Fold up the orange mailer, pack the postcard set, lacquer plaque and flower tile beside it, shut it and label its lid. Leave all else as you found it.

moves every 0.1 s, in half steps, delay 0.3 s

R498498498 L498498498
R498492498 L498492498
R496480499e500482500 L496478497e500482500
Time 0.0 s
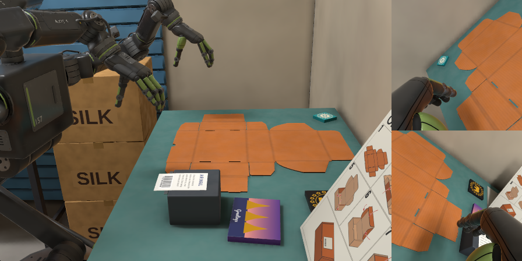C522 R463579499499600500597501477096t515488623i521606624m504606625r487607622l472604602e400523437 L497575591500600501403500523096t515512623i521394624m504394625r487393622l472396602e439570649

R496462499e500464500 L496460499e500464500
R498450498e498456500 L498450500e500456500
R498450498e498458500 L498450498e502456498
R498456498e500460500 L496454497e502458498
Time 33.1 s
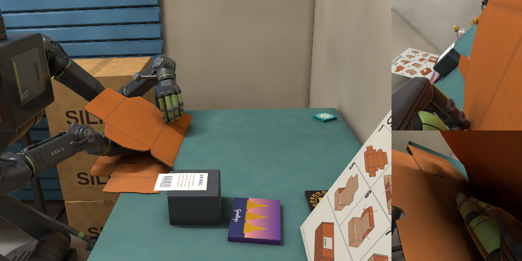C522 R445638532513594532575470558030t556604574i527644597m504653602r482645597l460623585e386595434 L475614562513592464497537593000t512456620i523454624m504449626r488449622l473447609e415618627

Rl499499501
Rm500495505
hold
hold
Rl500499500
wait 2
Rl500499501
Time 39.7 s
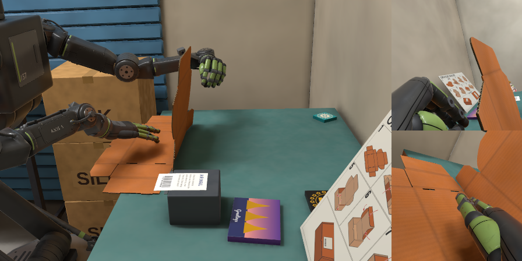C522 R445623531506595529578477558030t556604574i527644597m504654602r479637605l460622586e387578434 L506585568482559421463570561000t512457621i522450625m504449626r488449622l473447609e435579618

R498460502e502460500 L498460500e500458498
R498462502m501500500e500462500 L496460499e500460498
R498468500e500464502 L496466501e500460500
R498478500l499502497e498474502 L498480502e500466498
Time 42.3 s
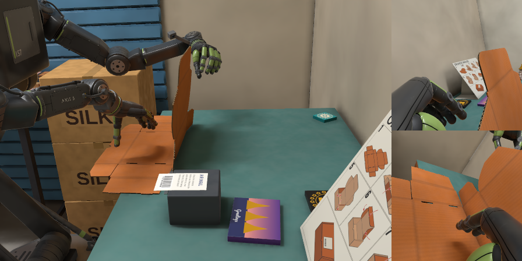C522 R452611530501598519559484579096t515488623i521601626m504607625r488607622l472605602e400554438 L502583580492571430441553561036t511481624i522430627m504429626r487424622l471426610e420581631

R531520496486466497500 L477564516519450538500
R523536496492478498500 L479564494514444545500t501500501
R519548496496488499500 L480562480506442550500
R511546496 L485542481503458535500
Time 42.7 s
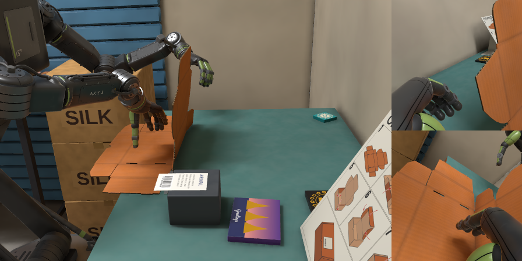C522 R461614528500600504528496596096t515488623i521601626m504607625r488607622l472605602e410552446 L497598592497584445414526545048t513485623i521422625m504422625r488421622l472419609e407588640

R502534498 L492516488501480515500t501500500
R498526500 L483516480510496502500
R498522502 L467536459523502498500
R496522499 L450534464523502496500
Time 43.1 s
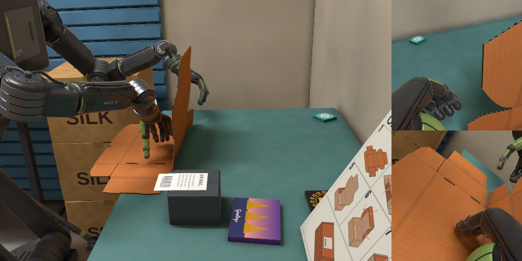C522 R465623527500600502520499598096t515488623i521601626m504607625r488607622l472605602e411557450 L493609590491585448401497512048t514485624i521422625m504422625r488421622l472419609e403592638

Ri500505498m499502501 L439516490513500494500
Ri500506498 L431508499507500497500
Ri501507498 L427506486506500499500
Rt499502501i501506498m498503502 L432510464509502498500i499502500
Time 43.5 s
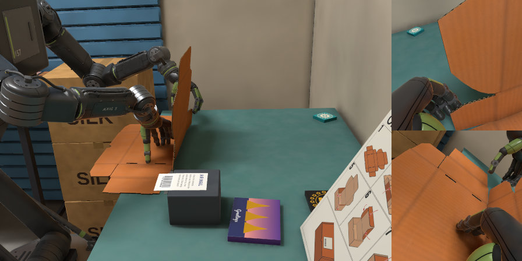C522 R465625528501600504520496598096t515486623i521601626m505605624r488607622l472605602e411558451 L485615584493591459401498512049t514485624i521421625m504422625r488421622l472419609e397595637

Ri500501500 L443512446511502496500
Rt499503501m498504501 L462512435513500496500
Rt500503501i500498501m498505501 L481512433513500496500i500502501
R496522497t500503501 L498512436513500494500i501502501
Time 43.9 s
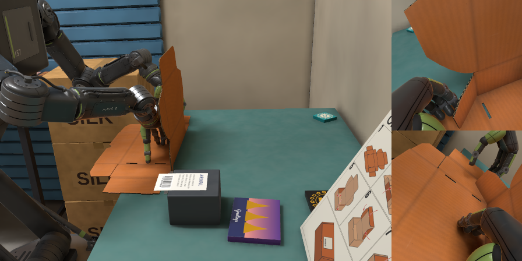C522 R465625528501600504520496598096t515486622i521608623m505604625r488607622l472605602e411559451 L470617579496593465401500512049t514485624i521420625m504422625r488421622l472419609e387599637

Rm498505501 L511512443513500494500
L522510451512502492500i501501500
Rt500503501m498505501 L528506461510500492500
Rm498506500 L530506471506500491500i500499499
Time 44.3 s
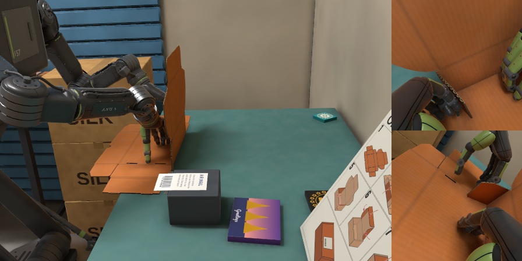C522 R465625528502600504520496598096t515487623i521606624m505605625r488607622l472605602e411559450 L467620566500597474401503511048t515485624i521423626m504422625r488421622l472419609e390602626

L531506479504500493500
Rm497506500 L522504490503500496500
Li500499500m500499500
hold
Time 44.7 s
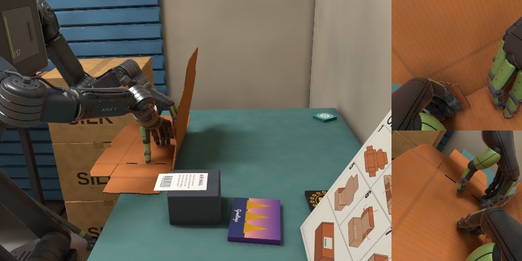C522 R465624527502600504520496598096t515488623i521605624m505605626r488607622l472605602e411559450 L473621558506598481401508512047t515485624i521423625m504422625r488421622l472419609e394602620

Rm497506500 Lm500498500
hold
hold
hold
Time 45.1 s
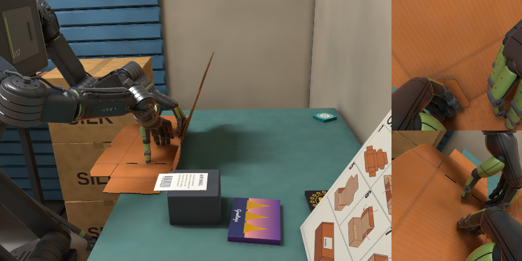C522 R465624527502600504520496598096t515488623i521605624m504607626r488607622l472605602e411559450 L474622557507598482401509512048t515485624i521422625m504423625r488421622l472419609e395602619

L502498502m500498500
Rm499503500 L484486519500500498500
L461468545503500496500
Rt499503501m499502500 L463448562503500494500
L487430569504500493500m500501500
Rm499501500 L501444549503500494500
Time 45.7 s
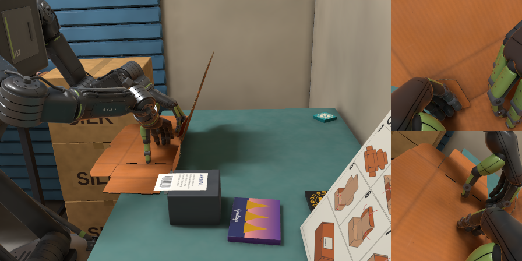C522 R465625527501600504520496598096t515488623i521605624m504609625r488607622l472605602e411558451 L472620560508598482401510512048t515485624i521422625m504421625r488421622l472419609e392602623

L502476521
Rm499501500
hold
Rm499500501
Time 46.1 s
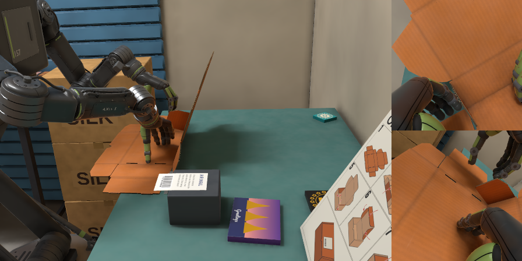C522 R465625528501600503521496598096t515487623i521605624m504608625r488607622l472605602e411558451 L469608571512598484402514512048t515485624i521422625m504421625r488421622l472419609e392600630

L502498500e493508482
Rt499504501 Le481518460
Rm499499502 Le476522446
Le475520442
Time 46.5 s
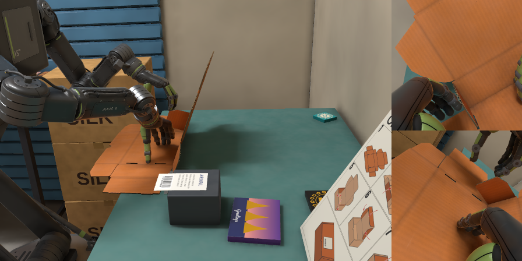C522 R465625528501600503521497598096t515487623i521605624m504608624r488607622l472605602e411558451 L469608572512598484402514512048t515485624i521422625m504422625r488421622l472419609e391601629

Rt499505502m500499502 Le477516449
hold
Rm500498502
Rt499505502
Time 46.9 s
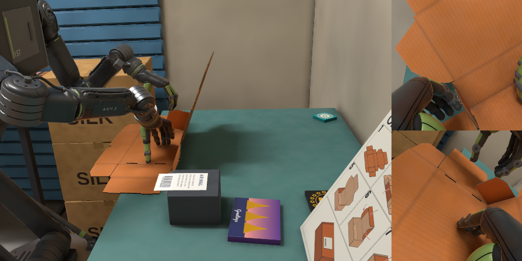C522 R465625528501600504521496598096t515487623i521605624m504608625r488607622l472605602e411558451 L469608571512598484402514512048t515485624i521422625m504422625r488421622l472419609e386605617

Rm500498501
hold
Rm499497501
Le512492531
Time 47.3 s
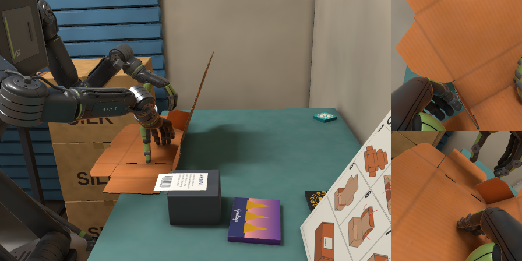C522 R465625528502600504521496598096t515487623i521605624m504608625r488607622l472605602e411559451 L469608571512598484402514512048t515485624i521422625m504422625r488421622l472419609e386605617

Rt499506502 Le527482560
Rt497506502 Le533474570
Rt498506502 Le534470566
Rt499506502m500496502 L500500500e533466561
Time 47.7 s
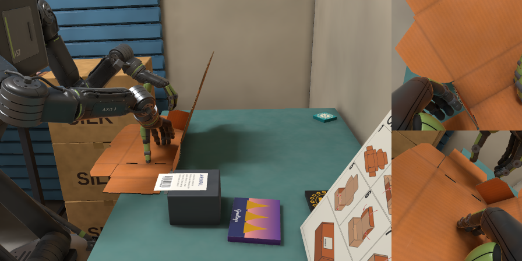C522 R465625528501600504521496598096t515487623i521605624m504607625r488607622l472605602e411559451 L469608571512598485402514512048t515485624i521422625m504422625r488421622l472419609e389604623

Le534462558
Rt499507502 L498498500e532460553
L470494496504510491500e502472551
L432488493509522477500e463490552
